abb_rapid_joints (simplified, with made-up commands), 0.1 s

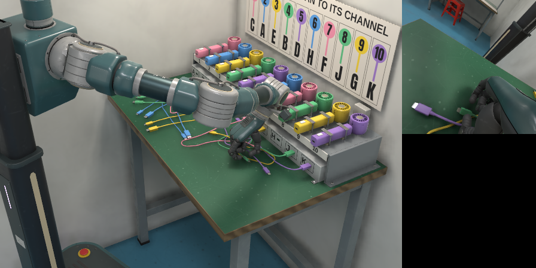R joints 67 67 -84 74 -78 104 36, 402 -437 10, -2 -9 -100, -89 46 -2, 11, tips 17 29 106, 17 66 108, 6 44 74, -10 40 66, -21 40 59. Torso joints 663. Base. Camera -606 -1108 892, 64 54 -55, 64 -76 0
MoveAbsJ [66.5,67.2,-83.9,74.3,-78.1,104.4,36.2], v10, fine, tool0;
g_MoveTo 11.4;
Set_thumb [17.4,28.5,106.3];
Set_index [17.2,66.2,108.3];
Set_middle [5.8,43.7,74.1];
Set_ring [-9.6,40.4,66.1];
Set_little [-20.9,39.6,59.2];
Set_torso [662.6];
Set_base [0.0,0.0,0.0];

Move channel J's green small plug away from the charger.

MoveAbsJ [65.8,66.4,-83.8,72.0,-77.4,103.5,36.5], v100, fine, tool0;
g_MoveTo 11.2;
Set_thumb [17.2,28.6,106.3];
Set_index [17.0,65.9,108.0];
Set_middle [5.7,43.7,73.6];
Set_little [-20.7,39.6,59.3];
